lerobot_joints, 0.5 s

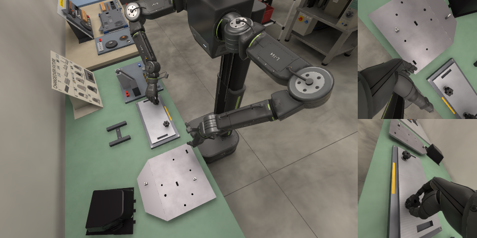R joints 84 26 -131 108 18 -31 79, 420 -15 937, 0 0 -100, 60 80 0, 14, tips 12 21 104, 14 60 105, 5 37 61, -8 34 55, -18 33 49. L joints 77 98 -113 121 89 -35 109, 352 331 1021, 23 -84 -48, -17 -52 84, 81, tips 13 11 103, 17 -89 104, 3 -90 105, -11 -90 102, -24 -88 86. Torso joints 892. Base. Camera 469 699 1701, -13 -56 -82, -92 38 -11
{"right_j1.pos": 84.2, "right_j2.pos": 25.6, "right_j3.pos": -131.2, "right_j4.pos": 108.4, "right_j5.pos": 17.6, "right_j6.pos": -31.0, "right_j7.pos": 78.9, "right_grip.pos": 18, "right_thumb_x.pos": 11.8, "right_thumb_y.pos": 21.4, "right_thumb_z.pos": 103.8, "right_index_x.pos": 14.2, "right_index_y.pos": 59.6, "right_index_z.pos": 105.5, "right_middle_x.pos": 5.5, "right_middle_y.pos": 36.6, "right_middle_z.pos": 61.4, "right_ring_x.pos": -8.2, "right_ring_y.pos": 34.2, "right_ring_z.pos": 54.6, "right_little_x.pos": -18.1, "right_little_y.pos": 32.9, "right_little_z.pos": 49.3, "left_j1.pos": 77.0, "left_j2.pos": 97.9, "left_j3.pos": -113.1, "left_j4.pos": 121.3, "left_j5.pos": 89.1, "left_j6.pos": -34.7, "left_j7.pos": 109.2, "left_grip.pos": 100, "left_thumb_x.pos": 12.7, "left_thumb_y.pos": 10.6, "left_thumb_z.pos": 103.2, "left_index_x.pos": 17.4, "left_index_y.pos": -89.0, "left_index_z.pos": 104.3, "left_middle_x.pos": 3.5, "left_middle_y.pos": -89.8, "left_middle_z.pos": 105.2, "left_ring_x.pos": -10.6, "left_ring_y.pos": -89.7, "left_ring_z.pos": 102.2, "left_little_x.pos": -23.7, "left_little_y.pos": -87.9, "left_little_z.pos": 85.7, "t1.pos": 892.3, "forward.pos": 0.0, "left.pos": 0.0, "turn_left.pos": 0.0}

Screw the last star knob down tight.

{"right_j1.pos": 75.5, "right_j2.pos": 26.2, "right_j3.pos": -121.8, "right_j4.pos": 111.7, "right_j5.pos": 17.3, "right_j6.pos": -55.3, "right_j7.pos": 93.2, "right_grip.pos": 0, "right_thumb_x.pos": 19.5, "right_thumb_y.pos": 59.8, "right_thumb_z.pos": 83.3, "right_index_x.pos": 19.3, "right_index_y.pos": 21.0, "right_index_z.pos": 84.3, "right_middle_x.pos": 5.5, "right_middle_y.pos": 36.7, "right_middle_z.pos": 56.0, "right_ring_x.pos": -8.2, "right_ring_y.pos": 34.2, "right_ring_z.pos": 51.1, "right_little_x.pos": -17.4, "right_little_y.pos": 32.9, "right_little_z.pos": 45.9, "left_j1.pos": 77.0, "left_j2.pos": 97.7, "left_j3.pos": -113.0, "left_j4.pos": 121.4, "left_j5.pos": 88.8, "left_j6.pos": -34.8, "left_j7.pos": 109.8, "left_grip.pos": 100, "left_thumb_x.pos": 12.6, "left_thumb_y.pos": 10.4, "left_thumb_z.pos": 103.3, "left_index_x.pos": 17.3, "left_index_y.pos": -89.1, "left_index_z.pos": 104.5, "left_middle_x.pos": 3.8, "left_middle_y.pos": -89.2, "left_middle_z.pos": 104.9, "left_ring_x.pos": -10.1, "left_ring_y.pos": -89.1, "left_ring_z.pos": 102.6, "left_little_x.pos": -23.7, "left_little_y.pos": -87.9, "left_little_z.pos": 85.7, "t1.pos": 892.3, "forward.pos": 0.0, "left.pos": 0.0, "turn_left.pos": 0.0}
